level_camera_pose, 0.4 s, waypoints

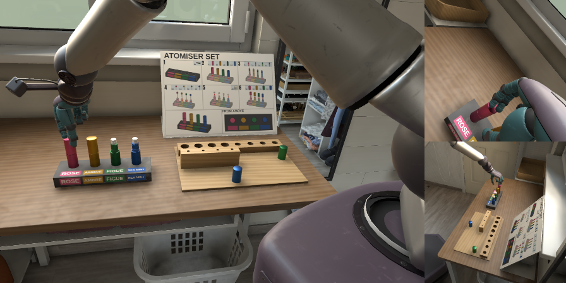R -323 350 631, -1 100 3, -60 -3 80, 34, tips 15 22 124, 24 72 125, 6 72 125, -10 40 65, -22 39 59. Camera 479, 3 47 88, 100 -7 0
R419588408499600503440497580034t500500500i500500500m500500500r500500500l500500500

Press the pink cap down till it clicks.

R420592407499600503440497580034
